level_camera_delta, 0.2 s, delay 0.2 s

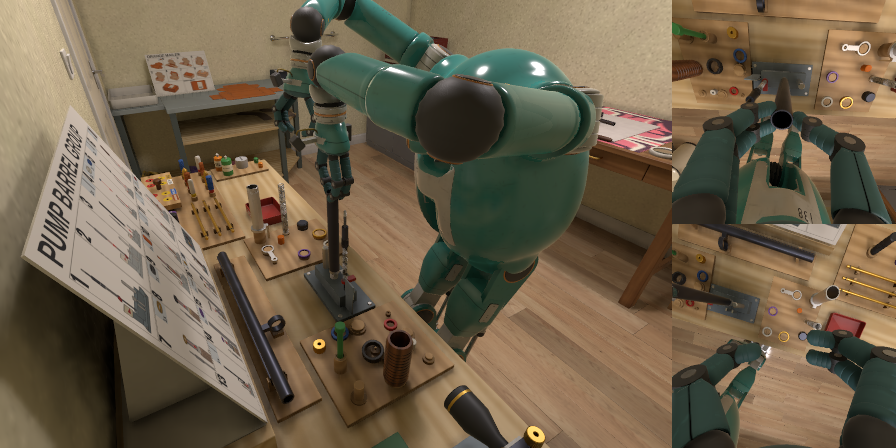R -101 283 841, -16 97 -20, -75 1 66, 44, tips 0 -31 129, 12 30 131, -12 30 131. L -13 341 656, 0 100 -1, -48 1 88, 15, tips 0 16 145, 12 -16 146, -12 -15 146. Base. Camera 617, -1 54 84, 100 1 0

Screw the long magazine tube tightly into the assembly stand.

R500500500500500500501t500499500i500500500m500500500 L500504499500500500486t500481491i500517493m500514494 B500500500
